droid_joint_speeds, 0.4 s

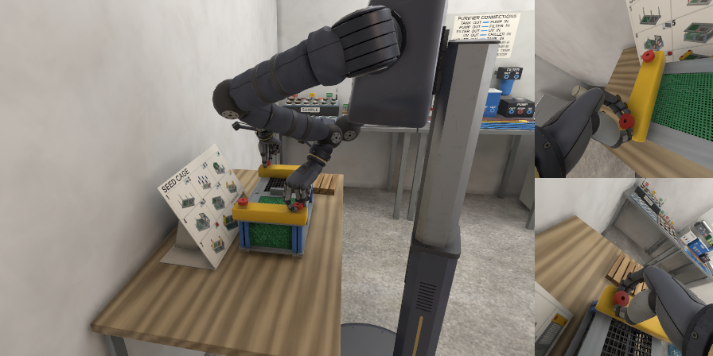R joints 23 10 -33 87 -16 -111 99, 514 -213 182, 0 0 -100, 22 -98 0, 24, tips 16 27 124, 24 65 125, 7 66 125, -10 42 56, -22 42 51. L joints 71 -1 -130 117 61 -103 -167, 262 73 183, 0 0 -100, -49 -87 0, 23, tips 13 -25 124, 24 -64 125, 6 -63 125, -10 -42 56, -22 -41 51. Torso joints 909. Base. Camera -69 875 647, 43 -81 -40, -89 -46 -3

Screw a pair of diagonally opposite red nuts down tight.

[-0.01, 0.02, -0.01, 0.03, 0.01, 0.02, -0.03, 0.91, -0.001, -0.017, 0.005, 0.002, 0.004, 0.001, 0.000, 0.005, 0.003, 0.000, 0.000, 0.000, 0.000, 0.000, 0.000, -0.01, 0.00, 0.02, -0.01, 0.01, -0.01, 0.04, 0.91, -0.001, 0.016, 0.005, 0.001, -0.009, 0.004, -0.001, -0.005, 0.003, 0.000, 0.000, 0.000, 0.000, 0.000, 0.000, 0.000, 0.000, 0.000, 0.000]
